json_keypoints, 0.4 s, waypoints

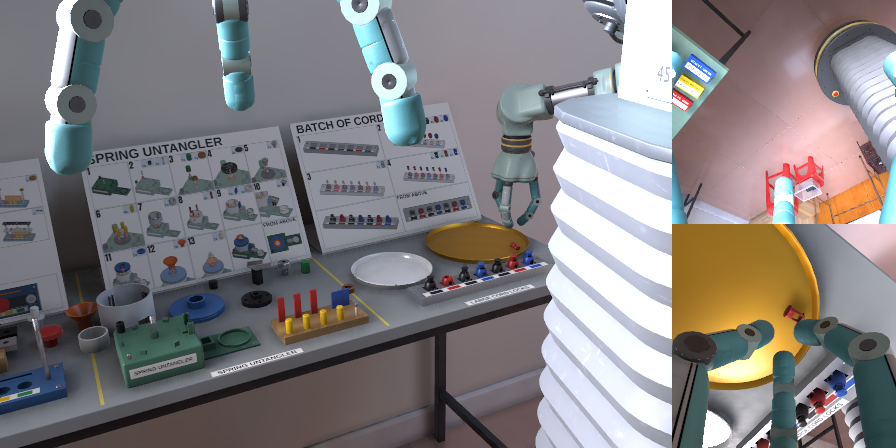R 0 -652 70, 0 0 -100, -32 95 0, 18, tips 0 -17 147, 15 8 147, -15 9 147. L 538 260 497, 0 0 -100, 0 -100 0, 142, tips 0 82 147, 71 -41 147, -71 -41 147. Base. Camera 536 581 553, -12 -93 -34, -99 15 -5
{"right": {"points": [-0.3, -651.9, 189.6, 6.2, -670.5, 69.7, -6.0, -634.1, 69.6], "thumb": [0.0, -17.1, 146.6], "index": [15.0, 8.5, 146.5], "middle": [-15.2, 8.5, 146.7]}, "left": {"points": [538.4, 259.6, 616.7, 538.2, 178.6, 496.7, 538.2, 340.7, 496.8], "thumb": [0.0, 82.0, 146.6], "index": [71.1, -41.1, 146.5], "middle": [-71.1, -41.0, 146.5]}, "base": [0.0, 0.0, 0.000]}

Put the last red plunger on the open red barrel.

{"right": {"points": [-2.2, -651.5, 137.4, 4.3, -669.9, 17.4, -8.0, -633.2, 17.3], "index": [14.9, 8.5, 146.6], "middle": [-15.1, 8.5, 146.7]}, "left": {"points": [538.5, 259.7, 616.7, 538.2, 178.5, 496.7, 538.2, 340.6, 496.6]}, "base": [0.0, 0.0, 0.001]}
